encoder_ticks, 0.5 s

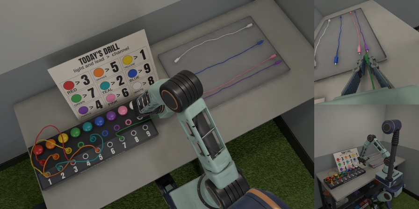R joints -5 47 13 117 -66 66 -14, 415 -101 26, -5 -78 -62, -100 7 0, 11. Torso joints 282. Base. Camera 88 214 1178, 31 -15 -94, -45 -89 -1
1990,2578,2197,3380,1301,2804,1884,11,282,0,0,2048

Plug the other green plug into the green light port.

2005,2495,2235,3385,1369,2817,1819,0,282,0,0,2048
